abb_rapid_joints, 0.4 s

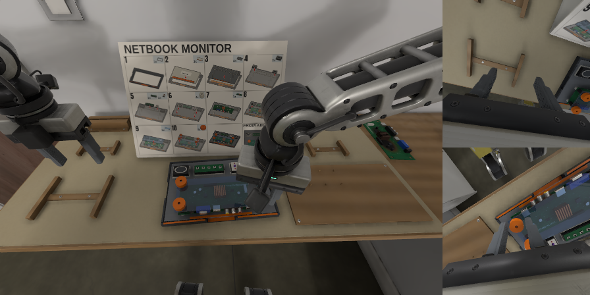R joints 113 25 -114 128 -81 67 107, 301 -68 917, 0 0 -100, 19 98 0, 33. L joints 127 79 -122 124 -82 89 52, 338 326 964, 0 0 -100, 15 -99 0, 70. Torso joints 383. Base. Head 4 47. Camera 119 5 1256, 68 4 -73, 7 -100 0
T_ROB_R: MoveAbsJ [113.0,25.4,-114.4,127.7,-81.5,66.8,107.1], vmax, fine, tool0;
T_ROB_R: g_MoveTo 33.3;
T_ROB_L: MoveAbsJ [126.8,78.6,-122.4,124.4,-82.3,89.4,52.4], vmax, fine, tool0;
T_ROB_L: g_MoveTo 70.1;
Set_torso [383.3];
Set_base [0.0,0.0,0.0];
Set_head [3.8,47.1];

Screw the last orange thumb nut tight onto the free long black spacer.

T_ROB_R: MoveAbsJ [115.6,29.6,-112.8,128.3,-78.0,69.5,103.1], vmax, fine, tool0;
T_ROB_R: g_MoveTo 43.3;
